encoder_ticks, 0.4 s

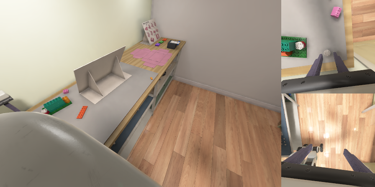R joints 115 79 -87 120 -71 111 -126, 330 -361 307, 0 0 -100, -16 -99 0, 128. L joints 49 108 -110 51 145 -57 13, 40 801 57, 0 1 -100, -100 1 0, 43. Torso joints 394. Base. Head 30 46. Camera 140 40 564, 60 35 -72, 50 -87 0
3356,2952,1056,3416,1237,3312,613,128,2601,3274,792,2633,3696,1402,2201,43,394,0,0,2048,2388,2570

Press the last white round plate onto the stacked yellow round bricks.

3358,2950,1058,3414,1239,3314,614,128,2649,3259,756,2626,3678,1410,2211,43,393,0,0,2048,2387,2570
